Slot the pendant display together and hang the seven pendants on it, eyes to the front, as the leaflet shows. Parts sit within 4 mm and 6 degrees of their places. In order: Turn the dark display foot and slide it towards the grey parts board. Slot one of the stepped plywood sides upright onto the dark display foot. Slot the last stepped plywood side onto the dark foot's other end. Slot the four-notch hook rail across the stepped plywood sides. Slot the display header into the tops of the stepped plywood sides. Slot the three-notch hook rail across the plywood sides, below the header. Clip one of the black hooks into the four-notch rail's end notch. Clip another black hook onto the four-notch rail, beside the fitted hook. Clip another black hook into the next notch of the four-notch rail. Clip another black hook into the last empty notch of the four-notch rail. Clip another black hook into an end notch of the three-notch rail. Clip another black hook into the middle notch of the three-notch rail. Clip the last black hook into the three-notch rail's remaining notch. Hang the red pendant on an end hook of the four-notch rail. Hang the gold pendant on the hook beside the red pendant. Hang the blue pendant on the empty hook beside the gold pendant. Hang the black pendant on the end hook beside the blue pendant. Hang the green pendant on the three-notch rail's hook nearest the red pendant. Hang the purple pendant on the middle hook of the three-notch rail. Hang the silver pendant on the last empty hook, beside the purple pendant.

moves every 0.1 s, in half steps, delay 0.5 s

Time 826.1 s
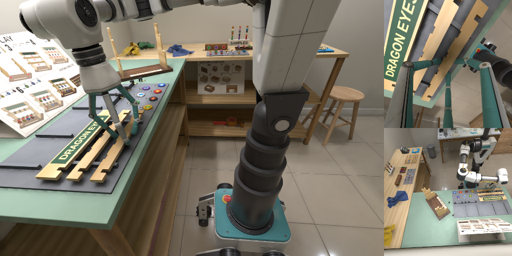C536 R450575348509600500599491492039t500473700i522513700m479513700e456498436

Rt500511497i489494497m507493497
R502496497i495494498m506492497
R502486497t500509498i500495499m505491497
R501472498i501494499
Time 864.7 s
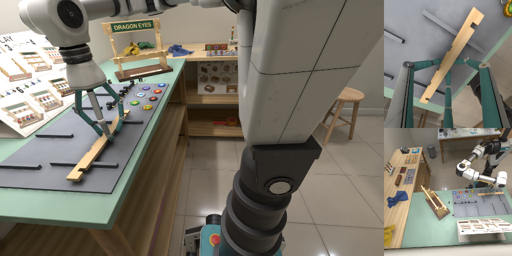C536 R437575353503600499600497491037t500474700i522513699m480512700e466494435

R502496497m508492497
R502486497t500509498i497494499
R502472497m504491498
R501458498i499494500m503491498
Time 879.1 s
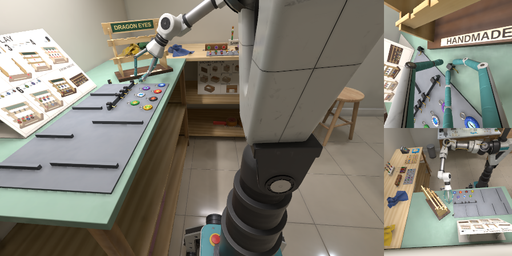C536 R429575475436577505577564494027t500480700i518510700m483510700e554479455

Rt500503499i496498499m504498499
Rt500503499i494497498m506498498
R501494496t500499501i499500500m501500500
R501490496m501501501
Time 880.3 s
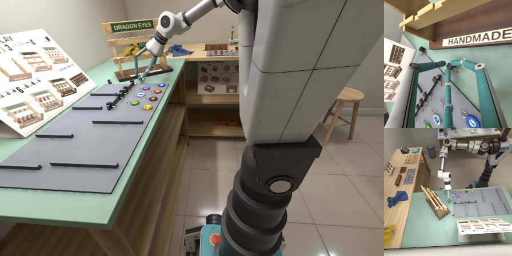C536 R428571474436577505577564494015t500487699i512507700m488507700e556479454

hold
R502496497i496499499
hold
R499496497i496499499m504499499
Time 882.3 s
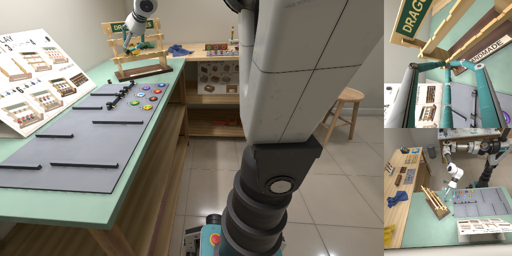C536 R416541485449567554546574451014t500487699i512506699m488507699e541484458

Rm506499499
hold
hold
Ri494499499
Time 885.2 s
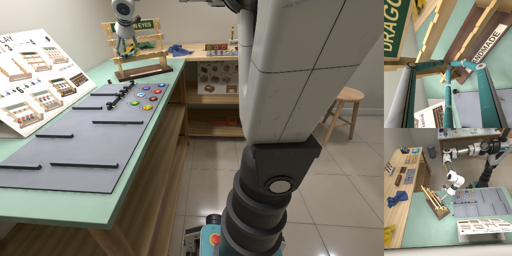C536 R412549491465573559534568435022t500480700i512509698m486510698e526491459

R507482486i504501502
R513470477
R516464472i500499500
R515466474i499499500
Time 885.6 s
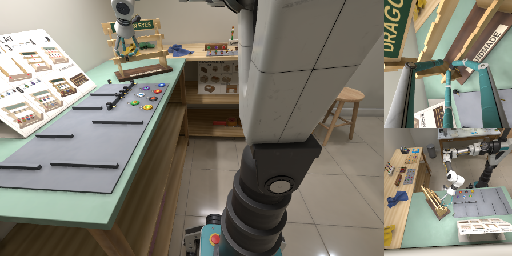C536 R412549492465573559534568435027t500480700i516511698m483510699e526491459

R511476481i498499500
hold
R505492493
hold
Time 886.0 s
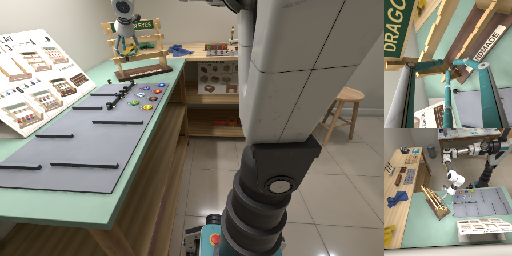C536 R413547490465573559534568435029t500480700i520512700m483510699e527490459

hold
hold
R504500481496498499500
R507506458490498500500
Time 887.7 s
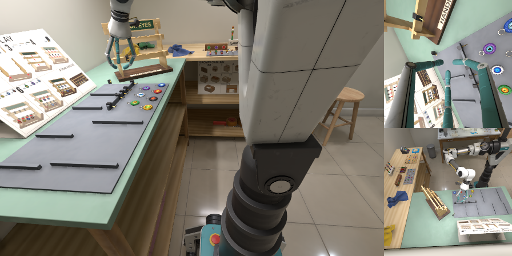C536 R418554441463589527537541416028t500480700i518511700m483510699e524492458

R505512419486500493500
R504506452
hold
hold
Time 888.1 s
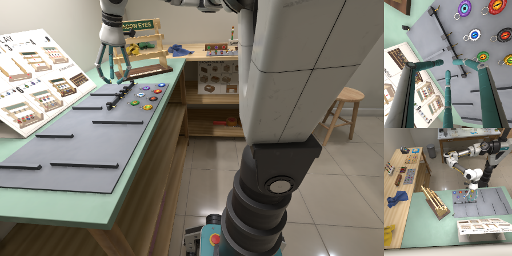C536 R419559413468594510539523411028t500480700i518511700m483510699e513496457

hold
hold
hold
hold
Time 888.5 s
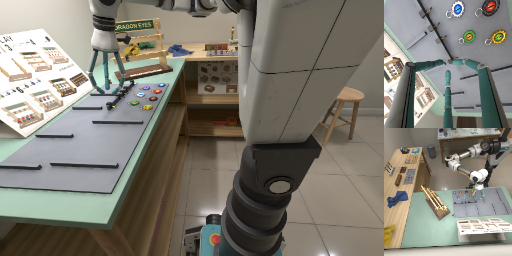C536 R420562400472596503540515410028t500480700i518511700m483510699e507499456

hold
R502498497
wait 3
R497510498
R494524498
R491540499
R490548500
R491544499500500500500
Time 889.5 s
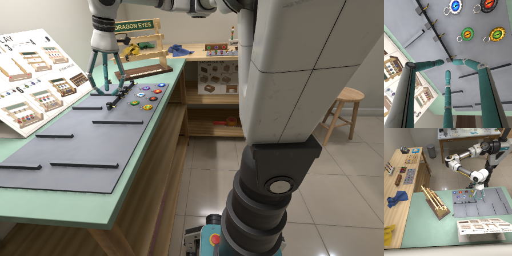C536 R420562399472596503540514410028t500480700i518511700m483510699e507499456

R494536498
R497528498
R498522499500500500500
hold
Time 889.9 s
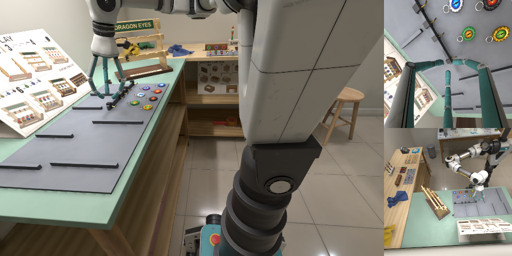C536 R419567399472596502540514410028t500480700i518511700m483510699e506500455

hold
Ri501500500
Rt500503500i498498500m501499501
Rt500505500i496497500m503498500
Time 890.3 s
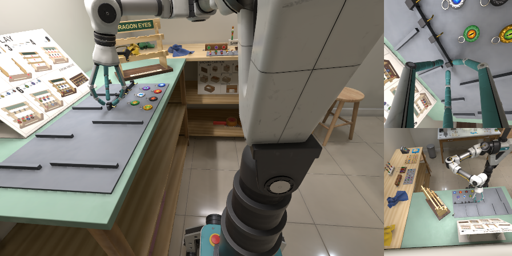C536 R418573400473596502540514410028t500480700i518511700m483510699e506502455

Rt500505500m504498500
Rt500504500i497498500m505498500
R499498497t500503499i497498499m503498499
Rt500505498i494497498m505497498
Rm505497498
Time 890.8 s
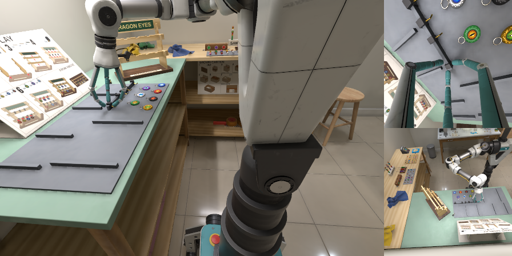C536 R418574400473596502540514409024t500482700i515509699m483510700e506502455

R501494498
R501486498
R501466498t500503500
R502450497
R502444497
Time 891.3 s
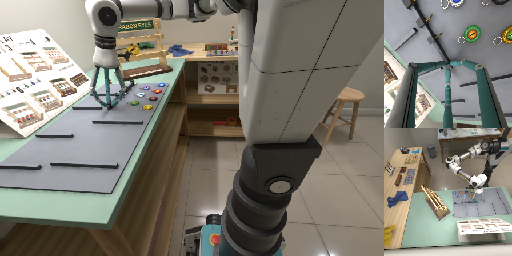C536 R418574400473596502540514409015t500487699i512507699m487507699e506502455

R502450497
R501464498t500503499i498499500m504496499
hold
hold
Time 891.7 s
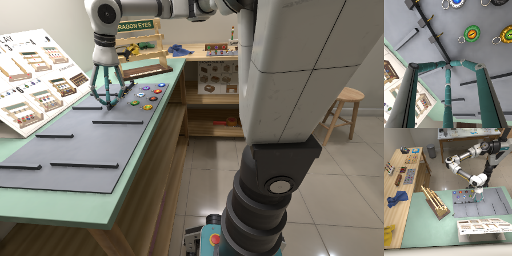C536 R418570400473596502540514409014t500487699i511506699m488508699e506502455

hold
hold
R503490514501506498500
R502484536501512496500
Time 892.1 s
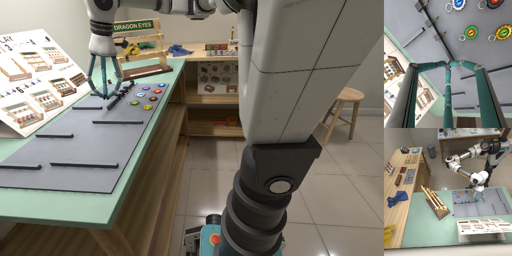C536 R418564400473596502540514410013t500487699i510506699m488507699e505500455

R503472570502522494500
R505464600501532491500
R505454632502540489500
R506448651502548489500
R510446667502552489500
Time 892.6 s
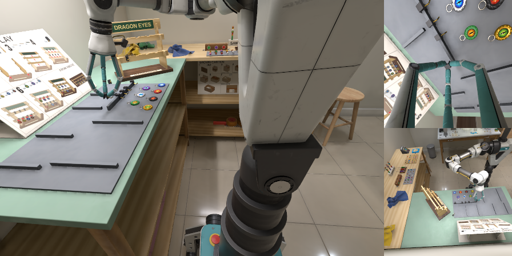C536 R418563401473596503539514409013t500487699i510506699m488507699e506500455

R513446673503554492500
R515448677502554494500
R515448677499554497500
R517452678500554500500
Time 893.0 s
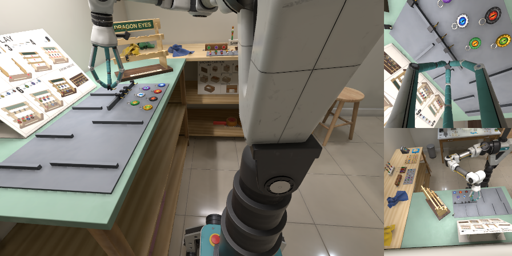C536 R418558417479597507524512404013t500487699i510506699m488507699e511497457

R517456678502554501500
R517466678502554504500i499498499m503495498
R517476674504552505500t500504498i498498499m504495498
R514490657504544505500t500505498i497498499m505494498
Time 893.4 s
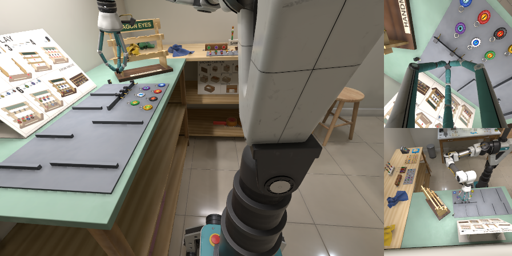C536 R420550444486598513497512401013t500487699i510506699m488507699e516493458

R511502636505538503500e484494499
R507510604505528503500e482498498
R504510573505520503500
R502506540t500504499i499499500m504496498
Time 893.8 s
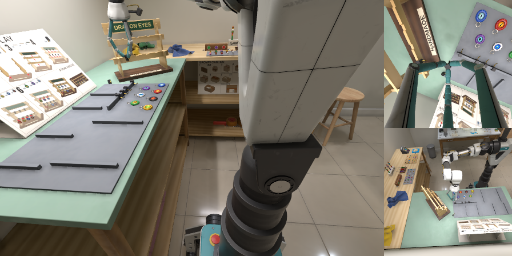C536 R422544473490598515468511406013t500487699i510505699m488507699e517492458

hold
hold
Ri499499499
hold
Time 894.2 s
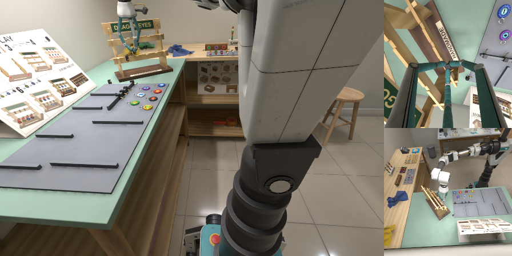C536 R424545494491598519450512414012t500487699i510505699m488507699e515492458

hold
hold
hold
hold
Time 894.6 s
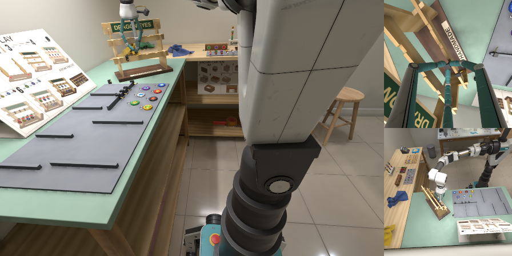C536 R423546498491598520447512416013t500487699i510506699m488507699e515492457

R504498498498496499500
R504500498496492499500
R505504496493488500500
R503508495493488500500
R503512495
R502514497
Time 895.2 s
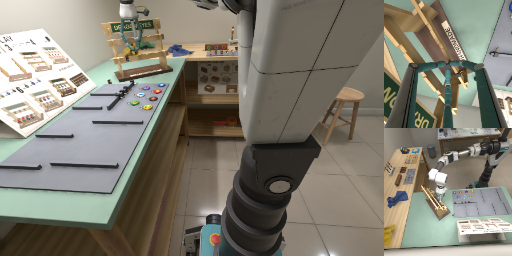C536 R423546498491598520447512416013t500487699i510506699m488507699e515492457

R502518497
R502518497
hold
R502506497
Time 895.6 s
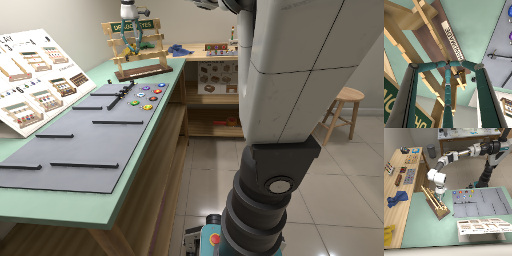C536 R424548498490598516452510413013t500487699i510506699m488507699e515492458

hold
hold
hold
Rt500502500m502498500
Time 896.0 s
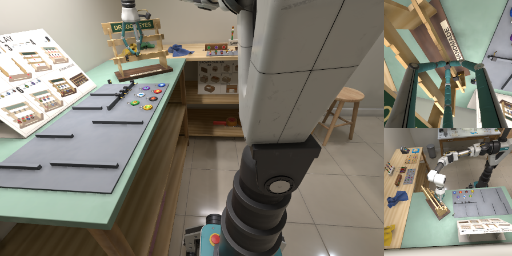C536 R424551497490598516453509412013t500487699i510506699m488507699e515492458

R501498498t500500501i500500501m500500501
Rt500499500i501501500m499501500
Rt500498500i502501500m499501500
Rt500497499i502501499m498501499
Rt500497500i503502500m497501500
Rt500497500i503502500m495502500
Rm495503501
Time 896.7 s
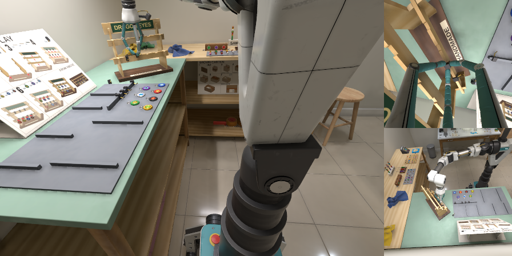C536 R424551497490598516453509412014t500486700i511506699m487507699e516492458

Rm496503501
Rt500499500i502501500m500501500
Rt500498500i502501500m501500500
hold
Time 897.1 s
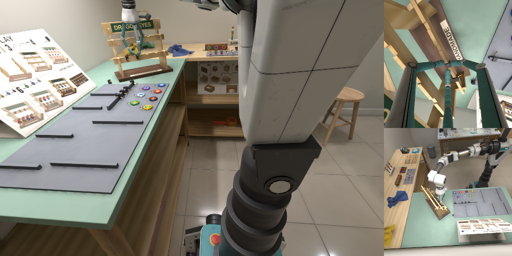C536 R424551498490598516453509412021t500483699i514508699m485508698e515493458

Ri501501500
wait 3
R503486495
R505470493
R506458492
R507454490
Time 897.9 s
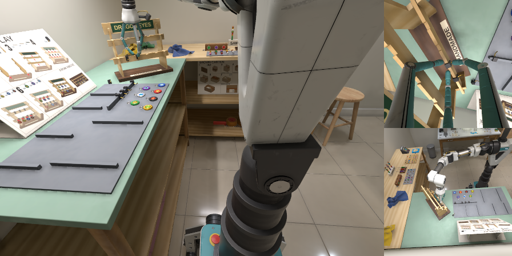C536 R424551498490598516453509412027t500480699i517510699m482510699e515493458

R507462490
R505474493
hold
hold
hold
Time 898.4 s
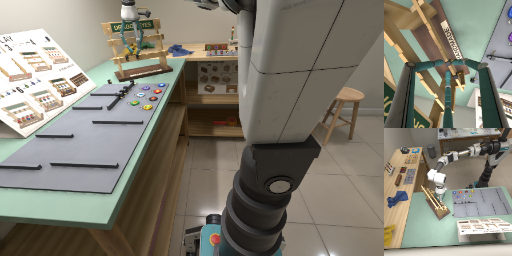C536 R424546497490598516453509412027t500480699i517510699m482510699e516492458

hold
R502496475502492501500
R502496451504484501500
R504500413506470502500
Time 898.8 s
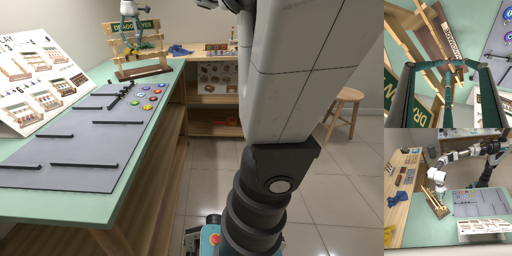C536 R425544496490598516453509412027t500480699i517510699m482510699e515491458

R506508378508458503500
R505522344508446506500
R506534320505438506500
R504546306503434507500
R501552303498434506500
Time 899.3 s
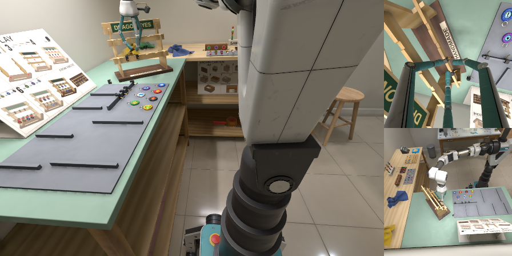C536 R424544491489598517459511409027t500480699i517510699m482510699e518491458

R497556302497434505500
R495554308497434505500
R495550322498440503500
R494542346499448502500
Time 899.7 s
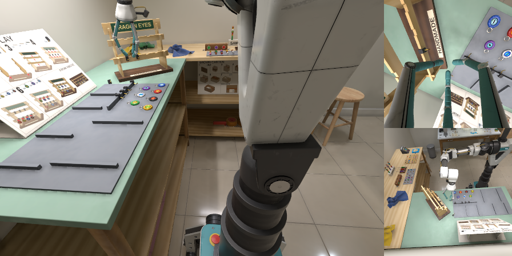C536 R424548466480597517488515402027t500480699i517510699m482510699e527490459

R496532378498460499500
R496522413498472499500
R499512448498482499500
hold
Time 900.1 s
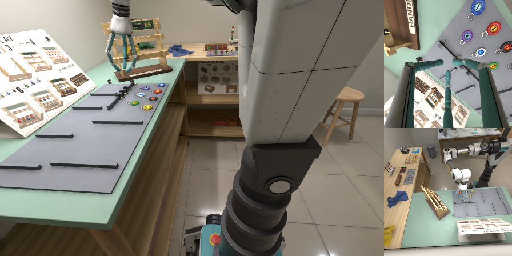C536 R423557436474596508522514403027t500480699i517510699m482510699e526491459

hold
hold
R502498497
hold
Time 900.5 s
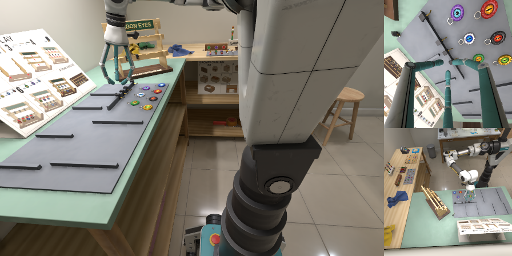C536 R422561420473596503539514409027t500480699i517510699m482510699e521494458

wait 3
R498510499
R494524498
R491540499502502501500
R490548500
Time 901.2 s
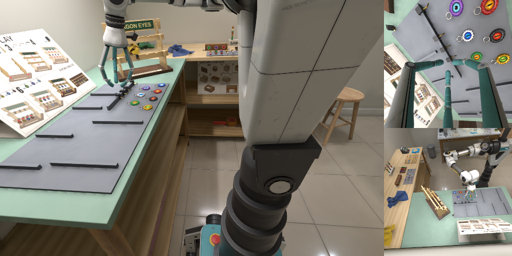C536 R422562419473596502541513410027t500480699i517510699m482510699e520494458

R491544499
R494536498e497498501
R494526498499500502500e500498500
R497520498
R499514497
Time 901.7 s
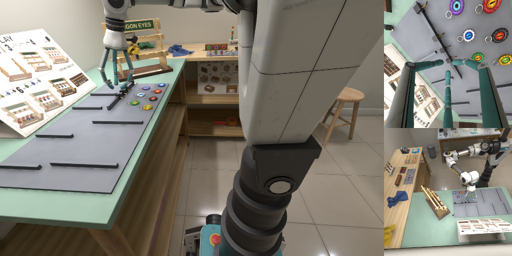C536 R421566419473596503540514409027t500480699i517510699m482510699e519496458

R501508498
hold
Rt500502501i499499501m501499501
Rt500504500i498498501m503498500
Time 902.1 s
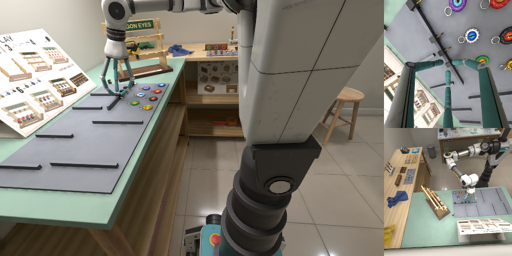C536 R419572419472596503540514409027t500480699i517510699m482510699e518496458

Rt500505500i497498501m504498500
Rt500505500i496498500m505498500
Rt500501500i499499500m501500500
Rt500505498i493496498m506496498
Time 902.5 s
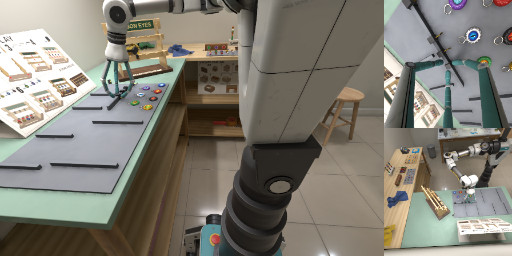C536 R419574419472596502540514409026t500480699i516510699m483510699e518496458

Rt500506498i492495497m507495497
R501494498
R501484498
R501466498t500502499i496498499m504497498
R502450497
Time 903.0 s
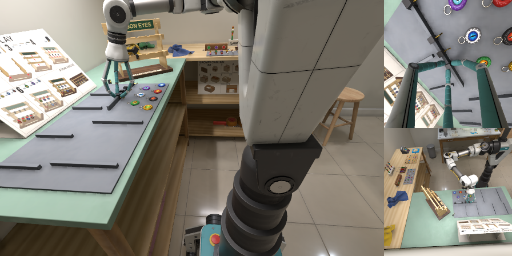C536 R419573419472596502540514409015t500487699i512507699m487508699e519496458

R501444496t500503499m504497499
R502450497i497498499
R501464498
hold
hold
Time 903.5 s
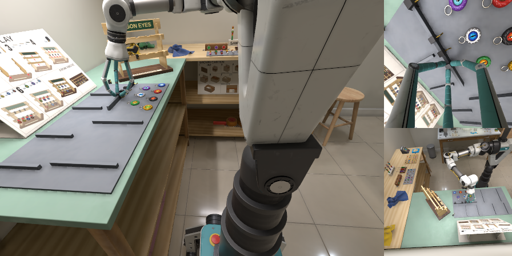C536 R420571419472596502540514409014t500487699i512507699m488507699e519495458

hold
hold
R505486513500506500500i499499500m503495498
R509474533500514500500
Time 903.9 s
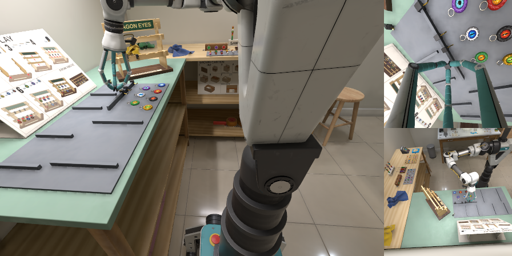C536 R419564419472596502540514409013t500487699i510506698m488508699e519495458

R517456567498526499500
R526446597498536499500
R532440631497548498500
R536438653497554498500
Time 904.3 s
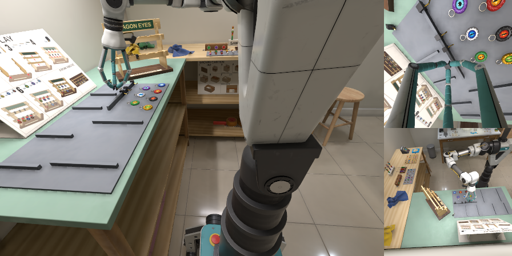C536 R419563420472596502539514409013t500487699i510506698m488507699e519494458

R539438667497560498500
R539442674498562496500
R541446678498564496500
R540450680499564497500
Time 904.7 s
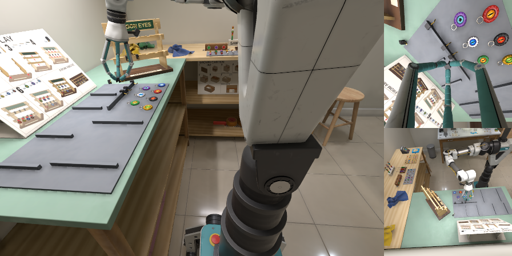C536 R422557433474596506524512404013t500487699i510506699m488507699e525491458

R539460681499562497500
R536470677499560497500
R529488663501554498500
R522504641501546498500t500505499m504495499
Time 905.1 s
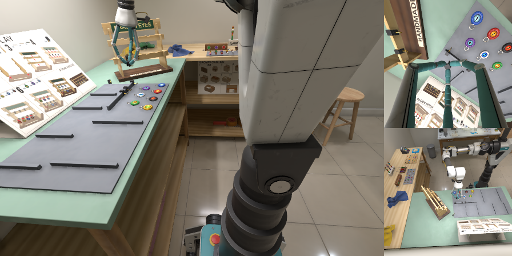C536 R428548460478597512492510401013t500487699i510506699m488507699e532487458

R516514608504534498500
R511514576503524499500i498498499m505494498
R505510542503514499500
Rt500505498
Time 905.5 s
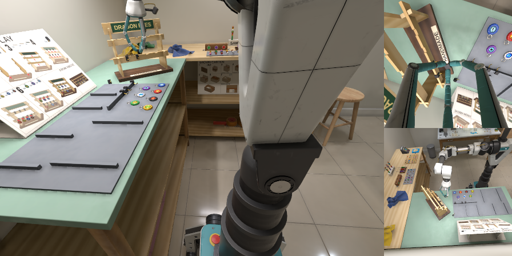C536 R434543489484597516461509409013t500487699i510506699m488507699e532487458

hold
Rt500503499i501500500m503496498
hold
Rt500504499
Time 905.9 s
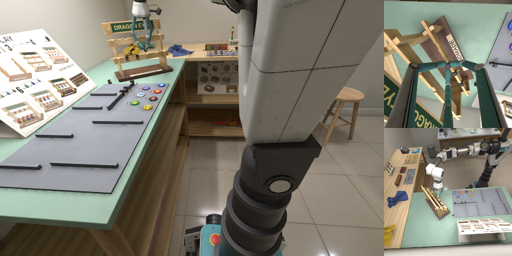C536 R436546504488597519447510416013t500487699i510506698m488507699e528489459

Ri497499499m504496499
hold
Ri499499500
hold
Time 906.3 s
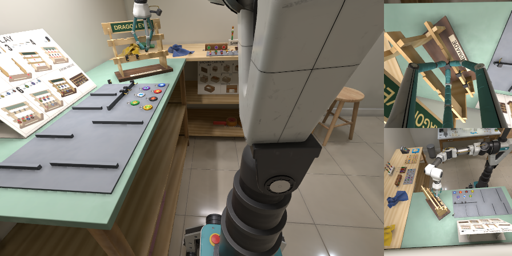C536 R436546505488597520446510417013t500487699i511506699m488507699e527489459

hold
R501500496499496497500
R502502494501492496500
R500506493499490494500
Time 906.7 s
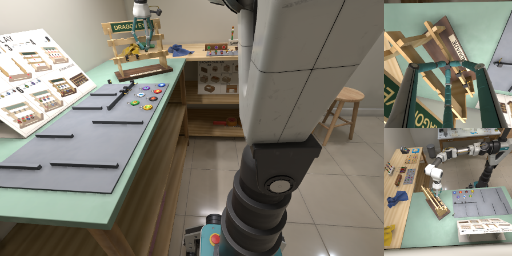C536 R436546505488597520446510417013t500487699i510506698m488507699e527489459

R500508493501490496500
R502514494
R502518497
R502518497500498500500
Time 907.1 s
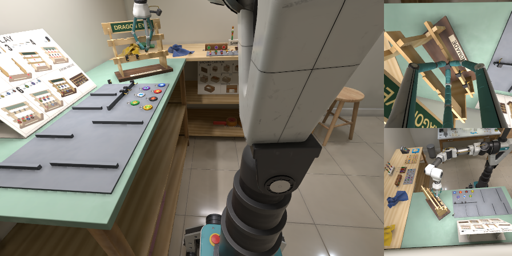C536 R436546505489597519447511416013t500487699i511506699m488507699e527489459

R502518497
hold
hold
R501502498
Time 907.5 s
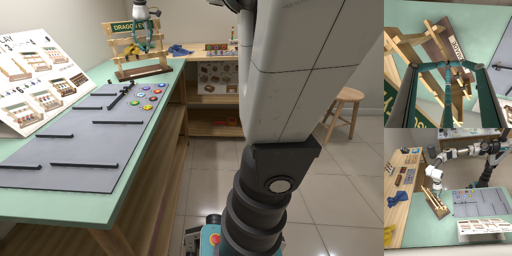C536 R436549504490598519451512414013t500487699i511506699m488507699e526490459

Ri497498499
Rm505496498
hold
Ri498499499m504497499
